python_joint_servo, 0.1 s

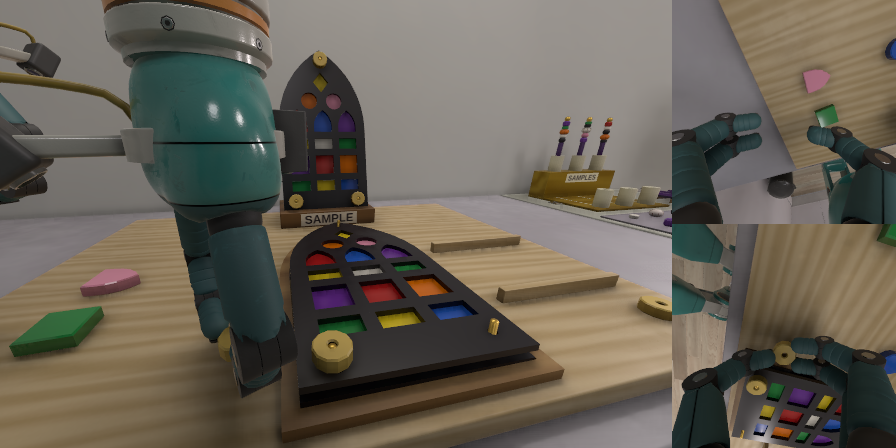R joints 121 27 -86 115 -86 77 -103, 314 70 862, 0 0 -100, 81 58 0, 15, tips 0 -17 129, 12 15 131, -12 14 131. L joints 132 99 -106 131 -76 79 -43, 377 299 933, -1 0 -100, -14 -99 0, 44, tips 0 31 129, 12 -30 130, -12 -30 131. Torso joints 408. Base. Camera 192 5 980, 95 5 -31, 6 -100 0
right.servo_j([2.109, 0.474, -1.495, 2.001, -1.501, 1.347, -1.798])
right.gripper.move(0.015)
right.move_thumb(0.000, -0.017, 0.129)
right.move_index(0.012, 0.015, 0.131)
right.move_middle(-0.012, 0.014, 0.131)
left.servo_j([2.312, 1.730, -1.842, 2.290, -1.326, 1.375, -0.759])
left.gripper.move(0.044)
left.move_thumb(0.000, 0.031, 0.129)
left.move_index(0.012, -0.030, 0.130)
left.move_middle(-0.012, -0.030, 0.131)
torso.move(0.408)
base.move(0.000, 0.000, 0.000)

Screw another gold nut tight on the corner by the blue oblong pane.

right.servo_j([2.126, 0.539, -1.466, 2.048, -1.462, 1.366, -1.894])
right.gripper.move(0.000)
right.move_thumb(0.000, -0.014, 0.128)
right.move_index(0.012, 0.010, 0.129)
right.move_middle(-0.012, 0.011, 0.129)
left.servo_j([2.310, 1.727, -1.844, 2.290, -1.327, 1.373, -0.757])
